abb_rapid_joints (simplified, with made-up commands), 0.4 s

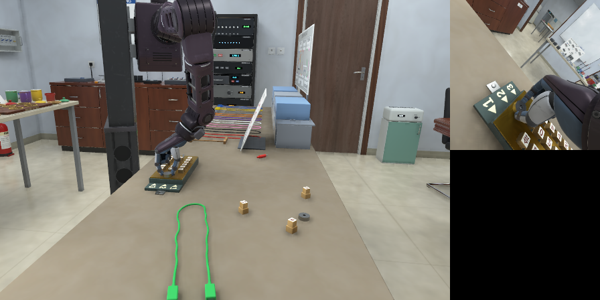R joints -15 93 -64 122 -107 51 41, 15 -366 38, -3 1 -100, -99 16 3, 9, tips 12 23 105, 13 53 105, 6 37 54, -8 33 49, -18 34 44. Torso joints 753. Base. Camera -74 -1239 359, 28 92 -28, 96 -29 1
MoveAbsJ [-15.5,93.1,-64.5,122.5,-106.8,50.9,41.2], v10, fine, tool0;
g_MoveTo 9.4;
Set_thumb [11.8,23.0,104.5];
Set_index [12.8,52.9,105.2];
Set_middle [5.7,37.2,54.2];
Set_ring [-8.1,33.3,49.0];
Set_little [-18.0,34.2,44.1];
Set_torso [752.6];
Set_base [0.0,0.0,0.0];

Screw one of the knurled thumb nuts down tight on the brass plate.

MoveAbsJ [-15.8,95.3,-65.9,118.6,-92.4,42.2,38.2], v40, fine, tool0;
g_MoveTo 0.0;
Set_thumb [16.6,57.6,87.9];
Set_index [19.8,21.0,87.3];
Set_middle [5.7,38.2,52.1];
Set_ring [-8.1,34.3,48.0];
Set_little [-18.0,35.2,43.0];
Set_base [0.0,0.1,0.0];
